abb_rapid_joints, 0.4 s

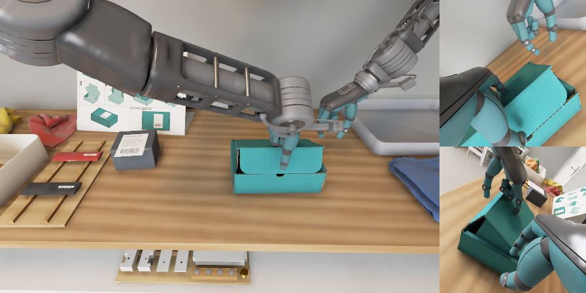R joints -31 69 -79 118 -79 -27 81, -77 -183 122, -3 5 -100, 42 91 3, 20, tips 15 23 125, 15 71 126, 6 43 74, -10 40 66. L joints -42 29 -76 100 97 51 -99, -97 -17 111, 6 -5 -100, -81 58 -7, 45, tips 15 -16 124, 11 -107 120, 6 -44 67, -10 -42 59. Torso joints 591. Base. Camera -486 324 471, 76 -33 -55, -41 -91 -1
T_ROB_R: MoveAbsJ [-30.9,68.6,-78.9,118.3,-78.8,-26.8,81.2], vmax, fine, tool0;
T_ROB_R: g_MoveTo 19.5;
T_ROB_R: Set_thumb [14.7,22.6,124.8];
T_ROB_R: Set_index [15.5,70.8,125.6];
T_ROB_R: Set_middle [6.2,43.5,74.0];
T_ROB_R: Set_ring [-9.7,40.2,65.6];
T_ROB_L: MoveAbsJ [-42.1,28.9,-76.1,99.9,97.3,51.0,-99.0], vmax, fine, tool0;
T_ROB_L: g_MoveTo 44.7;
T_ROB_L: Set_thumb [14.7,-15.8,123.9];
T_ROB_L: Set_index [10.7,-106.5,120.4];
T_ROB_L: Set_middle [5.9,-44.4,66.8];
T_ROB_L: Set_ring [-10.0,-42.0,58.8];
Set_torso [590.5];
Set_base [0.0,0.0,0.0];

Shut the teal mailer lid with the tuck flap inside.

T_ROB_R: MoveAbsJ [-23.9,69.9,-77.0,120.1,-63.4,-17.6,74.9], vmax, fine, tool0;
T_ROB_R: g_MoveTo 28.7;
T_ROB_R: Set_thumb [14.7,15.7,124.8];
T_ROB_R: Set_index [14.9,77.8,125.7];
T_ROB_R: Set_middle [5.8,43.7,73.8];
T_ROB_R: Set_ring [-9.8,40.2,65.7];
T_ROB_L: MoveAbsJ [-41.7,31.4,-76.6,102.4,97.1,49.7,-100.0], vmax, fine, tool0;
T_ROB_L: g_MoveTo 46.4;
T_ROB_L: Set_thumb [14.7,-3.5,123.9];
T_ROB_L: Set_index [14.9,-90.3,125.3];
T_ROB_L: Set_middle [6.0,-44.2,73.1];
T_ROB_L: Set_ring [-10.0,-40.8,65.2];
Set_base [0.1,0.1,0.0];
